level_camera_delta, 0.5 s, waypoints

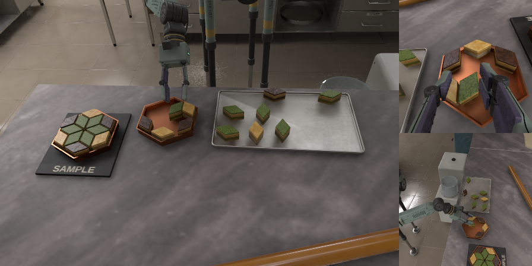R -117 606 741, -2 61 -79, -99 10 11, 43. Camera 1541, -5 72 69, 100 7 0

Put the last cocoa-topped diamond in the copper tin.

R591476513500466505504
